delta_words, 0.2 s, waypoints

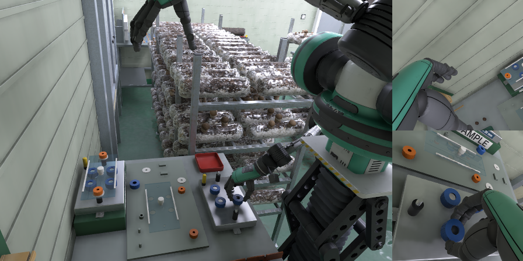R 193 661 711, -2 100 -2, -98 -1 19, 31, tips 14 23 124, 23 69 125, 6 68 125, -11 43 56, -22 42 51. L -58 115 578, 0 100 0, 98 0 22, 96, tips 15 12 123, 21 -106 124, 4 -106 125, -13 -107 122, -28 -104 102. Base. Camera 720, 3 48 87, 100 -6 0

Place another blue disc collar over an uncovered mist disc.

R left 3 away 1 tipaway 1 ccw 23 close 15t501504500i500499500m500498500r500500500l501499501 L right 0 B500500500
